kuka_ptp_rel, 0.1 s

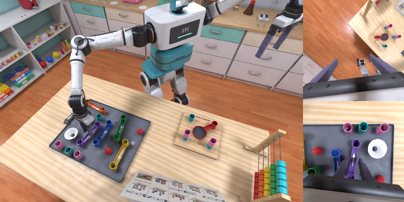R joints 85 108 -112 85 -92 58 41, 223 -707 58, 6 -13 -99, -89 -45 0, 40. L joints 137 32 -121 73 -53 100 -147, 496 245 439, 0 0 -100, 0 -100 0, 128. Torso joints 339. Base. Camera 796 -585 899, -54 30 -78, 50 87 -2

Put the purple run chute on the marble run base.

R: PTP_REL {A1 -0.40, A2 -1.14, A3 -1.88, A4 -1.10, A5 0.93, A6 -2.18, A7 -0.11}
